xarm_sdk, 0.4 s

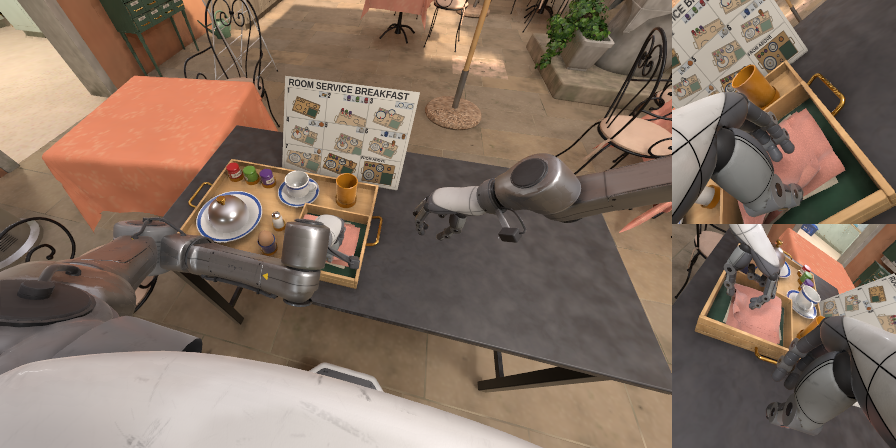R 506 -117 977, 0 0 -100, 31 95 0, 24, tips 15 31 135, 26 70 136, 7 71 135, -11 44 72. L 447 108 897, 2 0 -100, -100 0 -2, 35, tips 14 -25 134, 26 -76 135, 7 -76 135, -11 -44 71. Base. Head 14 54. Camera 126 18 1478, 56 14 -81, 25 -97 0
right.set_servo_cartesian([505.8, -116.8, 976.8, -179.9, 0.3, 161.7])
right.set_gripper_position(195)
right.move_thumb(15.2, 30.6, 134.6)
right.move_index(25.9, 70.5, 135.5)
right.move_middle(6.7, 70.6, 135.2)
right.move_ring(-10.7, 43.8, 71.5)
left.set_servo_cartesian([447.2, 107.6, 897.0, -179.1, -0.2, -90.1])
left.set_gripper_position(287)
left.move_thumb(14.3, -25.0, 134.4)
left.move_index(25.7, -76.2, 135.2)
left.move_middle(6.7, -76.3, 135.3)
left.move_ring(-10.6, -43.6, 71.3)
base.move(0.0, 0.0, 0.0)
head.move(14.4, 54.4)

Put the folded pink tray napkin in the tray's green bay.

right.set_servo_cartesian([506.0, -117.1, 976.4, -179.9, 0.3, 161.7])
right.set_gripper_position(196)
right.move_thumb(14.8, 30.8, 134.6)
right.move_index(25.9, 70.3, 135.5)
right.move_middle(6.7, 70.7, 135.8)
right.move_ring(-10.7, 43.8, 71.6)
left.set_servo_cartesian([443.3, 104.7, 861.4, -179.6, 0.1, -87.1])
left.set_gripper_position(289)
left.move_thumb(14.3, -24.8, 134.4)
left.move_index(25.7, -76.3, 135.2)
left.move_middle(6.7, -76.2, 135.3)
left.move_ring(-10.6, -43.6, 71.4)
base.move(0.0, 0.1, 0.0)
